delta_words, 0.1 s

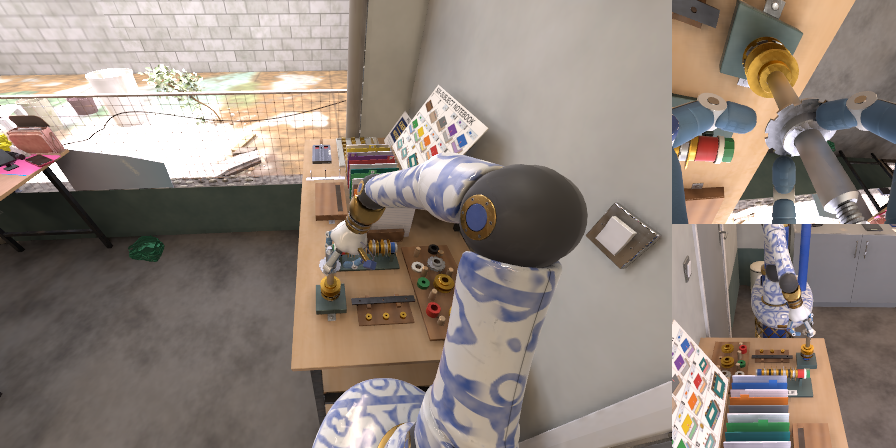R -3 565 458, -34 94 0, -94 -34 3, 46, tips 0 -30 132, 29 16 132, -25 15 133. Base. Camera 735, 0 68 74, 100 0 0

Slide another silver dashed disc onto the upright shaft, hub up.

R left 1 down 22 away 3 tipaway 1 tipleft 9 close 15t500500499i492499498m500500500
